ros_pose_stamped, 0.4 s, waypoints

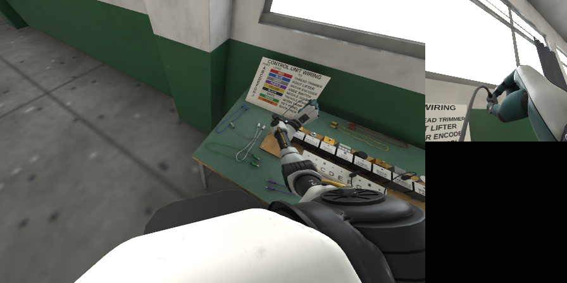R 504 -642 247, 65 -76 -5, -29 -31 90, 2, tips 16 35 124, 16 59 126, 7 45 62, -10 43 55, -22 42 51. Base. Head -12 57. Camera 62 -21 762, 52 -11 -85, -21 -98 0
pose: {position: {x: 0.5041, y: -0.6416, z: 0.2470}, orientation: {x: 0.718, y: 0.098, z: 0.374, w: 0.579}}
gripper: {position: 0.0022}
thumb: {thumb_x: 0.0160, thumb_y: 0.0348, thumb_z: 0.1244}
index: {index_x: 0.0156, index_y: 0.0588, index_z: 0.1262}
middle: {middle_x: 0.0069, middle_y: 0.0452, middle_z: 0.0621}
ring: {ring_x: -0.0100, ring_y: 0.0432, ring_z: 0.0554}
little: {little_x: -0.0220, little_y: 0.0420, little_z: 0.0506}
base: {forward: 0.0000, left: 0.0000, turn_left: 0.000}
head: {pan: -0.215, tilt: 1.002}

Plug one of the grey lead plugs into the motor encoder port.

pose: {position: {x: 0.5030, y: -0.6410, z: 0.2479}, orientation: {x: 0.717, y: 0.097, z: 0.374, w: 0.579}}
gripper: {position: 0.0000}
thumb: {thumb_x: 0.0182, thumb_y: 0.0459, thumb_z: 0.1213}
index: {index_x: 0.0168, index_y: 0.0484, index_z: 0.1228}
middle: {middle_x: 0.0068, middle_y: 0.0452, middle_z: 0.0620}
ring: {ring_x: -0.0099, ring_y: 0.0428, ring_z: 0.0555}
little: {little_x: -0.0216, little_y: 0.0420, little_z: 0.0506}
base: {forward: -0.0001, left: 0.0000, turn_left: 0.000}
